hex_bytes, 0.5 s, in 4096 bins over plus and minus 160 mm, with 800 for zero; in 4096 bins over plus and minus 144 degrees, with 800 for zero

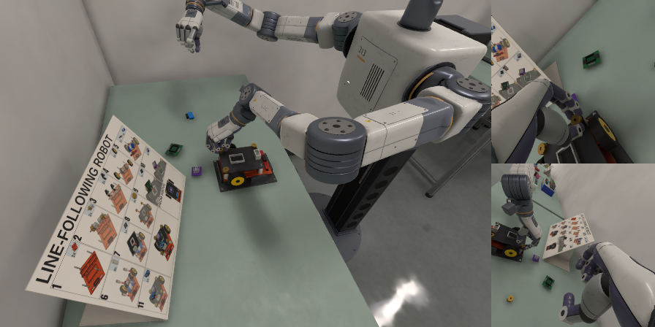R -163 370 856, -4 94 -34, -12 -34 -93, 27, tips 17 18 106, 16 76 107, 6 44 74, -10 40 66, -22 39 59. L -61 573 596, 0 100 -1, 99 0 12, 10, tips 16 -32 124, 24 -56 125, 6 -58 125, -9 -41 57, -21 -41 52. Base. Camera 657, 3 73 68, 100 -4 0

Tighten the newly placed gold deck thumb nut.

800800800800800800B798008008008008008008008008008008008008008008008088088027FF806A6BFFF8008008008008008008008008007F47F87FA800800800800800800
